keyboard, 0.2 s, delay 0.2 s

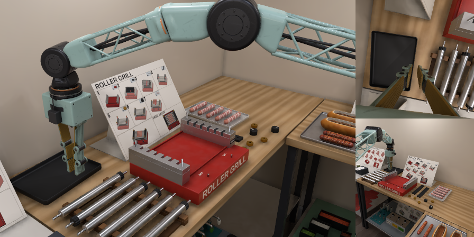R -311 607 950, 0 100 0, 86 0 -52, 20. Base. Camera 688, 1 42 91, 100 -1 0

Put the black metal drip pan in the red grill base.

> a4 f19 w1 e1
